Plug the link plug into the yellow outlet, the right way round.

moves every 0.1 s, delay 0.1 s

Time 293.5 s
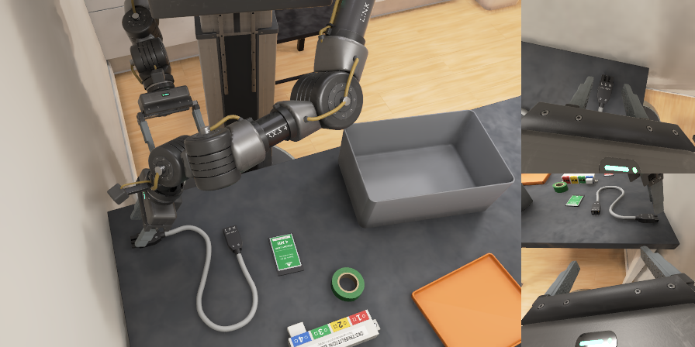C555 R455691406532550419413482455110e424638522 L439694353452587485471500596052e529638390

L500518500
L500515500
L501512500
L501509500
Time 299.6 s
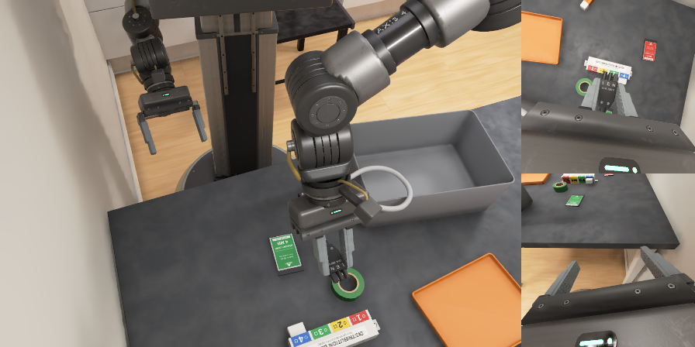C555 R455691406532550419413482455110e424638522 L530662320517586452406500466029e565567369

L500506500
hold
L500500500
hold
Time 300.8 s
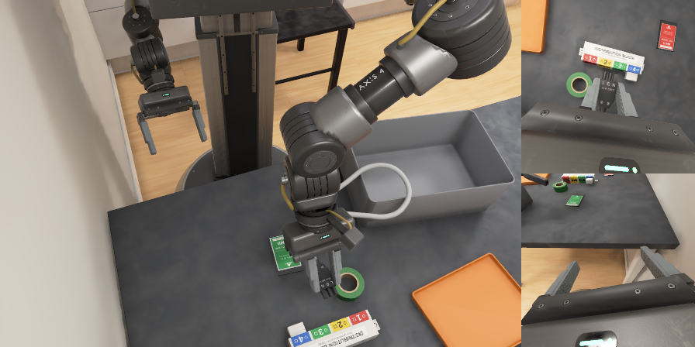C555 R455691406532550419413482455110e424638522 L529687322517586453406500466029e562587368

L500538501e502537504
L501528501e503527504
L501520501e499515502
L502511502500501500500e500507501
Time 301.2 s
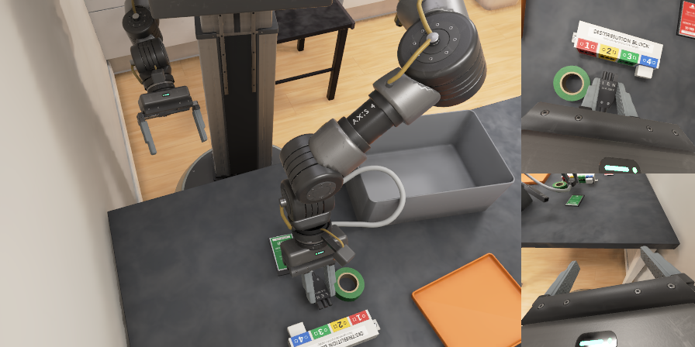C555 R455691406532550419413482455110e424638522 L529699322517586453406500466029e562598369

L504506502e504504501
L506501502
L507501502
L507500502
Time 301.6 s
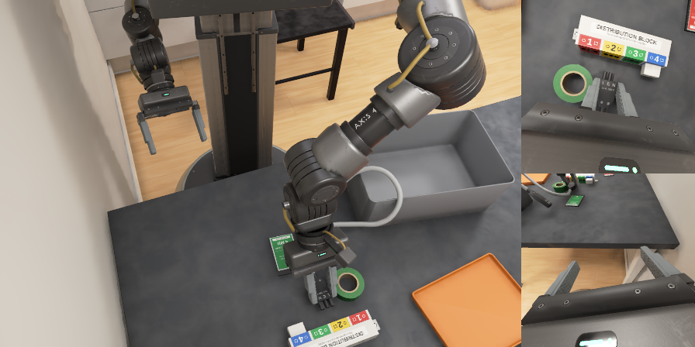C555 R455691406532550419413482455110e424638522 L531701323517587453406500467029e564599369

L506500501
L505499498
L504499495
L502500492
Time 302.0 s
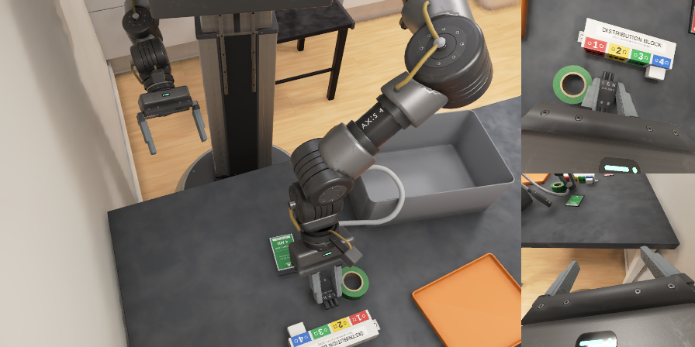C555 R455691406532550419413482455110e424638522 L533701322517587453406500467029e565599369

L501500491
L500500492
L499499493
L499500495
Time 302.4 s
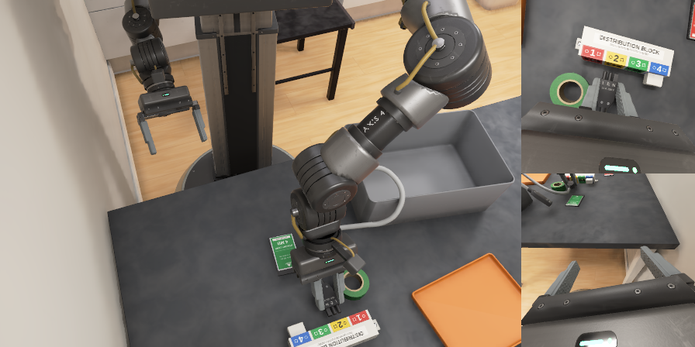C555 R455691406532550419413482455110e424638522 L533701319517587453406500467029e564599369

L500500497
hold
L500499499
hold
hold
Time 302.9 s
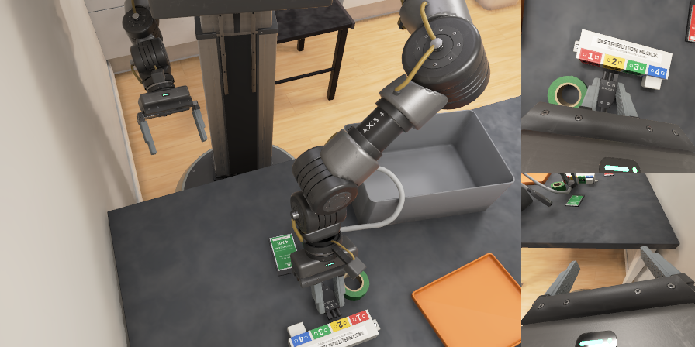C555 R455691406532550419413482455110e424638522 L533701318517587453406500467029e564599369

L500500500
hold
L501500499
L501500497499499501500
L501500495
L501500495
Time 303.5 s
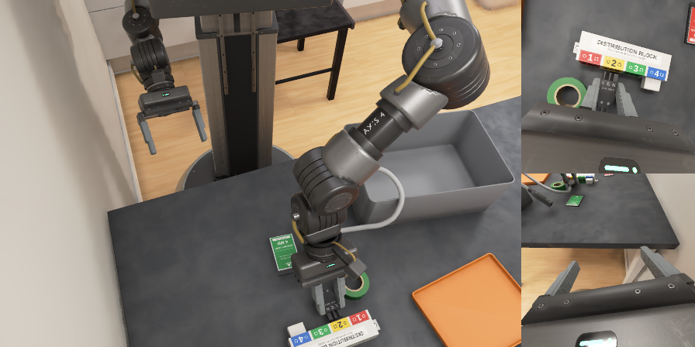C555 R455691406532550419413482455110e424638522 L533701317517586452406499466029e564600369

L501500496e502504501
L502500497e505507502
L502500496e505507502
L502500495499500500500e502504501
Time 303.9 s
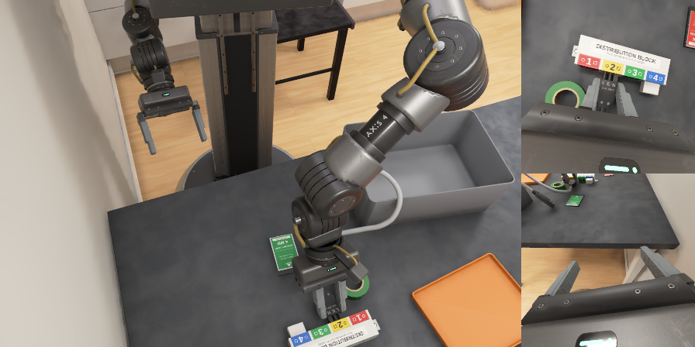C555 R455691406532550419413482455110e424638522 L534701315517586452406500466029e565601370

L503500493
L503500491498500499500
L504500490
hold
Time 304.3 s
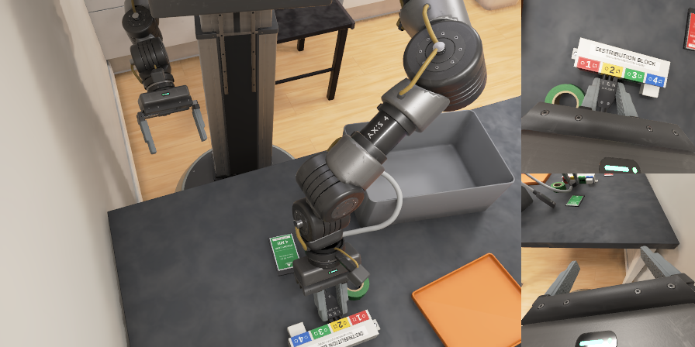C555 R455691406532550419413482455110e424638522 L534701314517586452406500466029e565602370

hold
L502500497499500500500
L501499500500500500510
hold
L500500500
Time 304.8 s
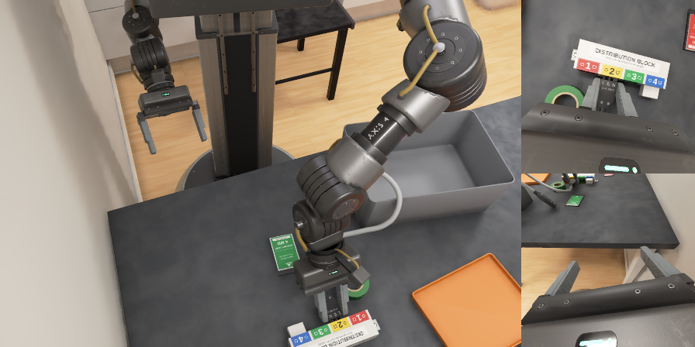C555 R455691406532550419413482455110e424638522 L534701314517586453406500466031e565602370

hold
L498500503
L496501511
L493502521500501500497
